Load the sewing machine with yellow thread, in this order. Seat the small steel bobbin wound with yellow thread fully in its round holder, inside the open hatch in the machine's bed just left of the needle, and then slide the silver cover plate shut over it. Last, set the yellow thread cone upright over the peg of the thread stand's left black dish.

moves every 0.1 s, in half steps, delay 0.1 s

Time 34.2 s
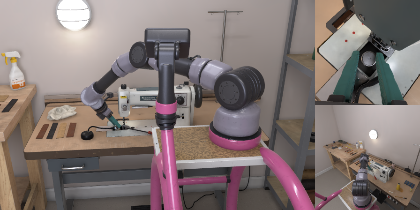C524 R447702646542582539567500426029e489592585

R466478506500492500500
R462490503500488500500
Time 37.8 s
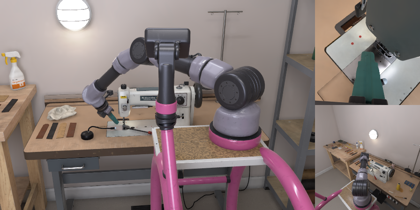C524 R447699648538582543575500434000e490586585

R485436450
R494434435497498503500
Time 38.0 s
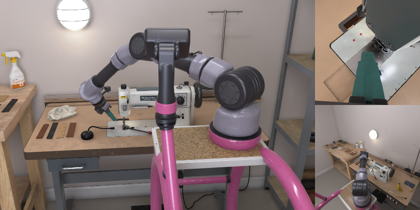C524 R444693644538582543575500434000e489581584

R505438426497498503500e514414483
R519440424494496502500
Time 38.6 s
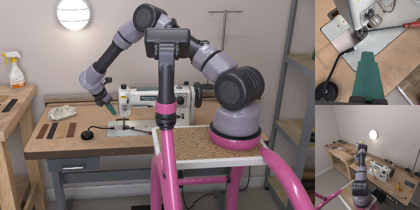C524 R450674622533585541578501437000e496552577

R599468468494496502540e565424500
R607472475496498502519e569432503
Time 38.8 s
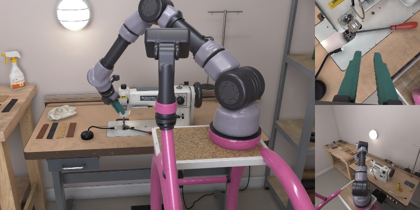C524 R459671617531586540579500439037e502542576

R609480485496498502500
R611486495496496502500
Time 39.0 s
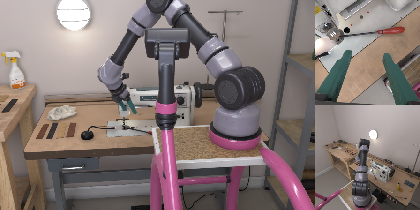C524 R468668615530587540580500439056e509535576

R612490502498496501500
R613494505498496501500e561462504
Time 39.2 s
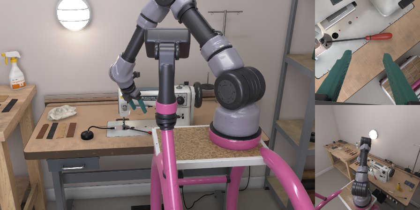C524 R480667614529587539580500440056e516529576

R614496507497496499500e562468508
R615496509499496498500e559470505
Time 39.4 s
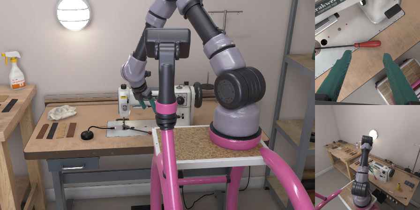C524 R495666615527588539582501442056e522524576

R612494508500494500500e560472502
R612494508
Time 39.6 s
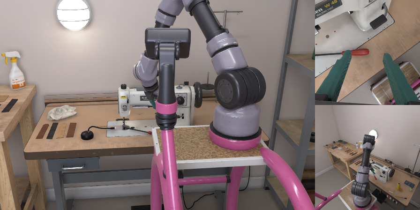C524 R505666616527588539582500443056e529521577

R613494510498496501500
R612494508498494501500
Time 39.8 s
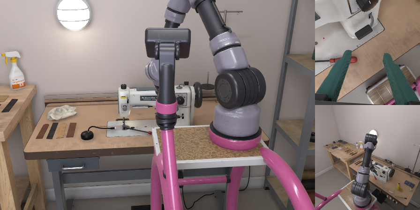C524 R517665617526588539584500445056e535518577

R614496507e570484506
R612496508500496500500e576488509
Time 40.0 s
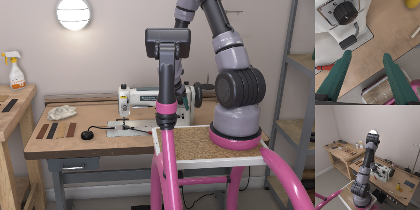C524 R533665618524589539585500447056e542516577

R611496511500494500500e579488507
R609496514500494500500
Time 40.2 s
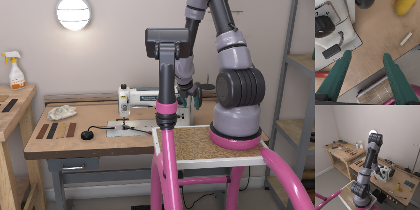C524 R545665619524589539586500448056e551515578

R607496521500494500500
R603500527500492500500
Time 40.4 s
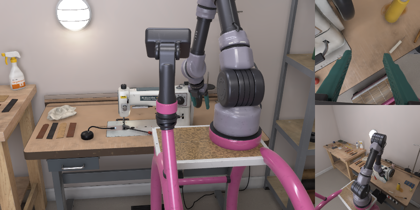C524 R557664621523589540587500450056e559514579

R597502532500490500500e600508509
R586510537500492500500e609520514
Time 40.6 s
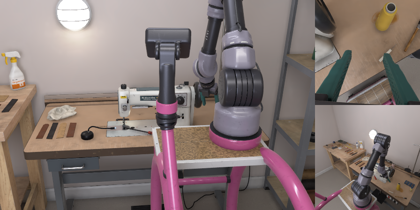C524 R568665624521589540588500453056e568513579

R573518538500492500500e597528517
R553524532e568532521
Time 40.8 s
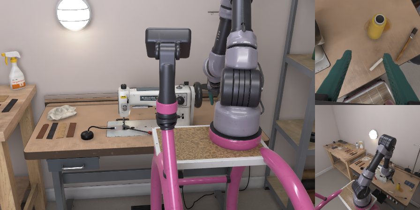C524 R578666628520589541590500456056e580515581

R535526524502496499500
R517524514
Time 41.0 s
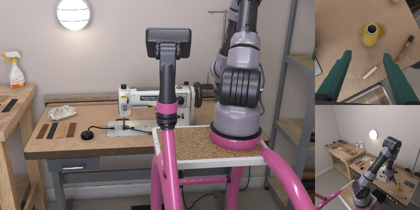C524 R585669632519589541591500458056e588519583

R506518508e524522516
R501508502e517512508
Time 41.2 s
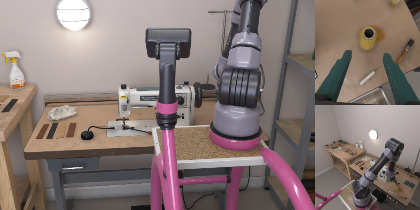C524 R587672634519589541591500459056e591522585

Re507504501
hold
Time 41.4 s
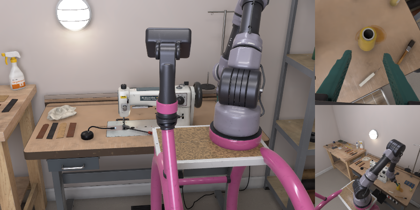C524 R588673634519589542591500459056e593523586

hold
hold
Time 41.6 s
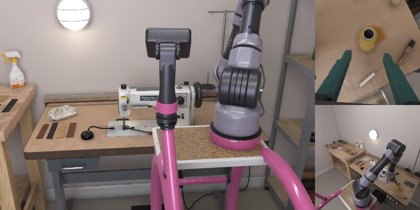C524 R587673634519589542591500459056e594523586

hold
R497498499
R497498497
R497498497
hold
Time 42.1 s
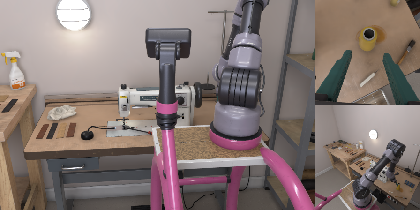C524 R587673634519589542591500459056e593524586

hold
hold
R502504506
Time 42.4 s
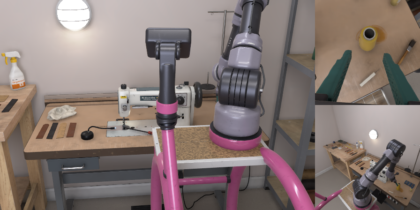C524 R587673634519589542591500459056e593524587

R507512517
R513524529
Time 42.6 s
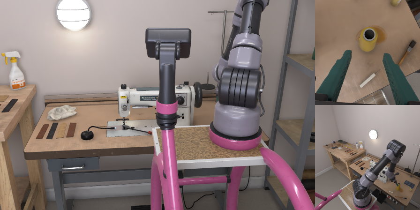C524 R588674636519589542591500459056e594524587

R518534536
R517538534500500500500
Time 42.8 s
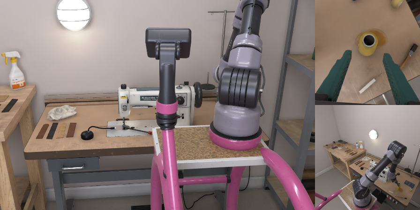C524 R589678639519589542591500459056e595527589

R513538529
R510536522
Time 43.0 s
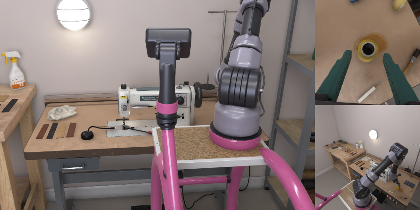C524 R591682643519589541591500459056e596531593

R506532513e526536519
R503522507e531530511
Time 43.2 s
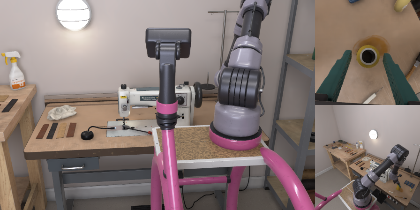C524 R592686645519589541591500459056e598536596

R502512506e526520504
hold
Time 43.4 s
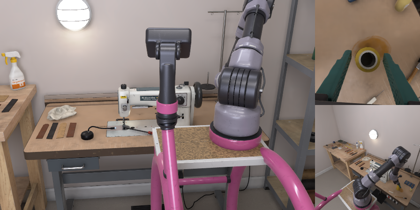C524 R593689646519589541591500459056e601539597

hold
hold
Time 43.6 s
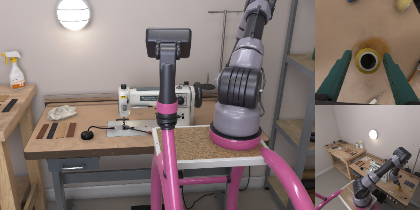C524 R593689646519589541591500459056e603540597

R499498498500500500496
hold
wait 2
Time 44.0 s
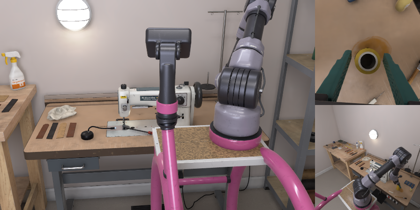C524 R593689647519589541591500459056e603541597

R497496499500500500496
hold
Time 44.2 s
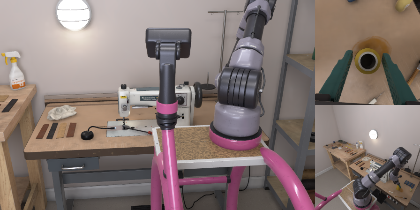C524 R593689646519589541591500459048e603541597

R499498498500500500496
R498498496
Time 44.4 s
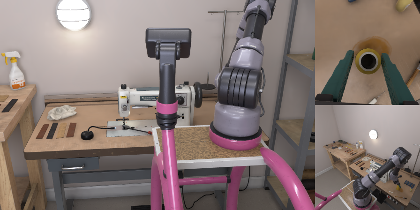C524 R593689647519589541591500459048e602540597

R498498496500500500496
hold
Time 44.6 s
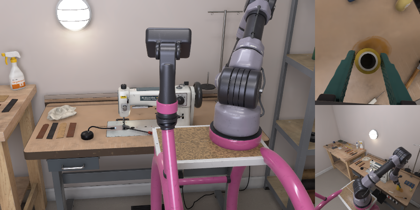C524 R593689646518589541591500459041e603540597

R499496498502500499496
hold
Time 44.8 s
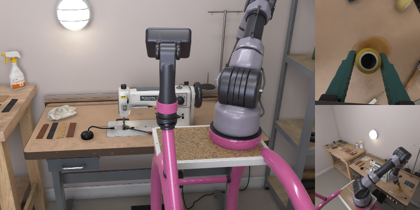C524 R593689646518589541591500459041e603540597

R497492499
R497486499
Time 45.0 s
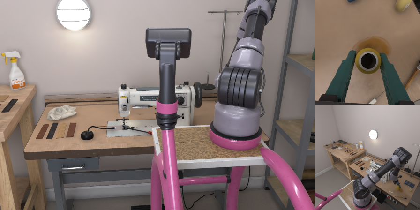C524 R593689646519589542591500459041e603541597

R498472501
R498454505
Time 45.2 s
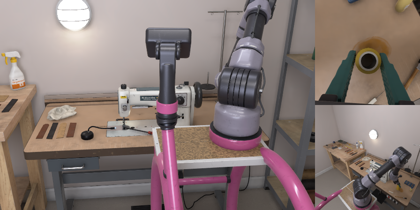C524 R593688646519589542591500459041e603540597

R494436516500498500500
R489426529500496500500
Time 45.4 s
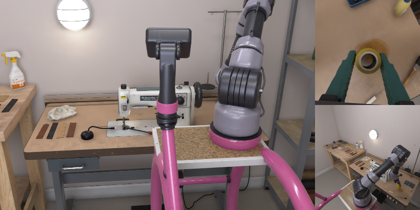C524 R592682648518589542591500459041e601536595

R488420542499494498500
R484418553499494498500
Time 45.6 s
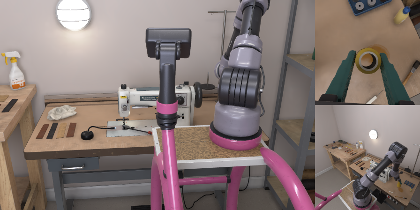C524 R591675651518589542592500461041e596529591

R482424554500494500500
R484440544500494500500e421472484
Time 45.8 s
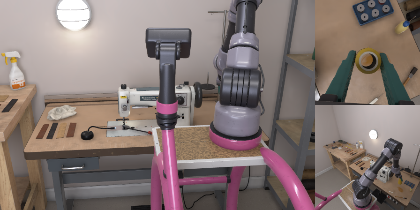C524 R590666658517589542593500463041e586523588

R488450538e445484489
R489454540502496499500e492490491
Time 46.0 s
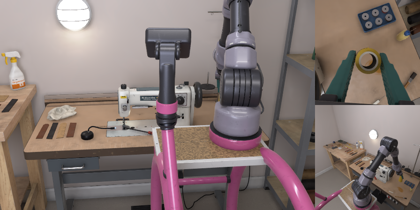C524 R588660662516589542594500465041e577520586

R484452553502494499500e551498493
R481450567500494500500e578510499
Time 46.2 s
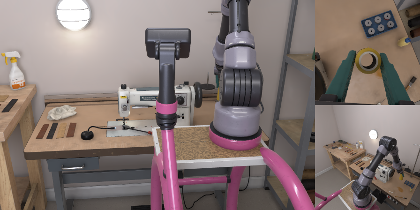C524 R587657666516589543594500466041e575519585

R479454577500494500500
R475458583500494500500
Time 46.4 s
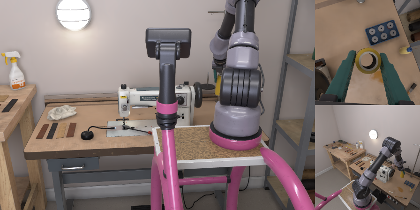C524 R585652673515589543595500468041e584520585

R473462584501494502500
R475462583503494501500
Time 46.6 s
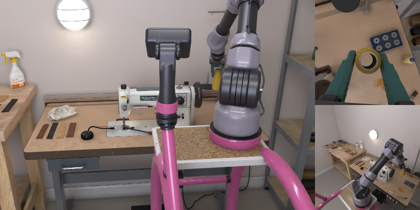C524 R582647685514589543596500470041e589523587

R477464578502494499500
R479466568500494500500
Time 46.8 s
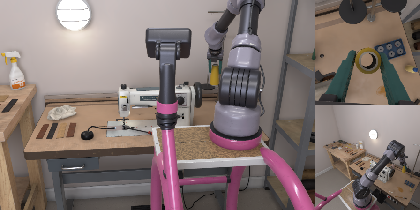C524 R580644692513589543596500472041e591527590

R484474548
R489482531502498499500
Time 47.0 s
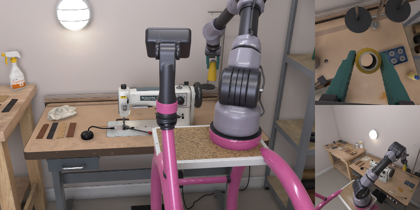C524 R578641700512589543597500474041e592531593

R493490514
hold
